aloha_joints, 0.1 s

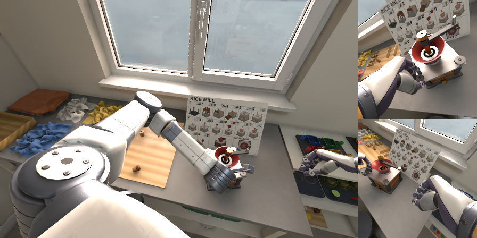R joints 54 21 -40 59 82 -78 -26, 632 -101 223, -34 27 -90, 61 79 0, 2, tips 15 38 124, 21 55 126, 4 55 126, -13 56 122, -27 58 109. L joints 66 37 -106 120 30 -98 145, 437 154 127, 9 -13 -99, -64 -77 5, 15, tips 22 -32 124, 24 -65 126, 5 -58 123, -10 -43 56, -22 -42 51. Torso joints 887. Base. Camera 110 56 753, 53 49 -69, 68 -74 0
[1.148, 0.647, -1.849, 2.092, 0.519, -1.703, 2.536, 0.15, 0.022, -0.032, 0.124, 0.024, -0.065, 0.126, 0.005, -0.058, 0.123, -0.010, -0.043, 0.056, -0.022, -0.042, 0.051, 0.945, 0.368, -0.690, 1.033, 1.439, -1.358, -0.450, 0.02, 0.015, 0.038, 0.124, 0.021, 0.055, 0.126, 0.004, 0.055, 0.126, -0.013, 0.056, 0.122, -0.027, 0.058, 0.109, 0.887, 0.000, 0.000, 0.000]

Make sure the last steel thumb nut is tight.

[1.149, 0.647, -1.847, 2.089, 0.519, -1.700, 2.533, 0.18, 0.023, -0.030, 0.124, 0.024, -0.068, 0.126, 0.005, -0.061, 0.123, -0.011, -0.042, 0.056, -0.021, -0.041, 0.051, 0.946, 0.367, -0.690, 1.028, 1.440, -1.358, -0.453, 0.02, 0.015, 0.038, 0.124, 0.021, 0.055, 0.126, 0.004, 0.056, 0.126, -0.013, 0.056, 0.122, -0.027, 0.058, 0.109, 0.887, 0.000, 0.000, 0.000]
